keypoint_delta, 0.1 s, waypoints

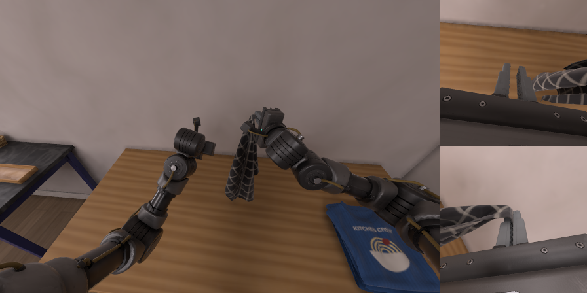R 129 301 502, -14 14 98, 10 -98 15, 2. L -63 477 524, 13 74 66, 97 5 -24, 13. Base. Head 7 41. Camera 1648, 0 66 75, 100 0 0

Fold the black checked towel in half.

R500501500502495501501504500 L499500501501501499501501499 B500500500 E501500
